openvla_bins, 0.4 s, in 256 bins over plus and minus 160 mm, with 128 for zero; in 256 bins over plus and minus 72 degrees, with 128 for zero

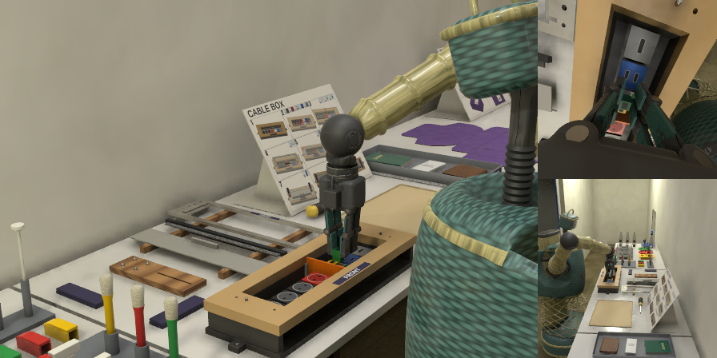R 151 135 1603, 3 95 30, 80 16 -58, 18. Base. Camera 698, -2 -95 -30

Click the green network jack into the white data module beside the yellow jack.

128 128 128 128 128 128 0 128 128 128
